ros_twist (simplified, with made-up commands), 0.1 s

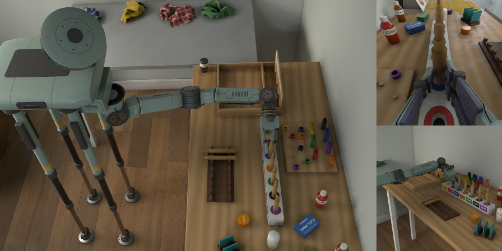R 923 -135 85, 0 -88 -48, -100 0 0, 19. Base. Camera 718 -1300 1680, -8 63 -77, 100 4 -7

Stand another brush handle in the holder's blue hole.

twist: {linear: {x: 0.000, y: 0.000, z: -0.005}, angular: {x: 0.00, y: 0.00, z: 0.00}}
gripper: {position: 0.032}
cmd_vel: {linear: {x: 0.000, y: 0.000}, angular: {z: 0.00}}
